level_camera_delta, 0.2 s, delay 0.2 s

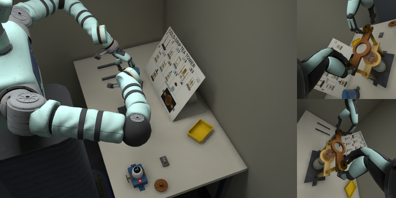R -65 960 887, 0 100 0, 30 0 95, 36, tips 13 16 105, 18 64 105, 3 64 105. L -119 959 1031, -1 100 1, -99 -1 13, 15, tips 23 -28 103, 16 -57 105, 2 -55 104. Base. Camera 2012, -1 75 67, 100 1 0

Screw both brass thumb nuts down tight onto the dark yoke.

R500500499t500500500i500500500m500500500 L499499499500512500485t490468482i501527489m501514494 B500500500
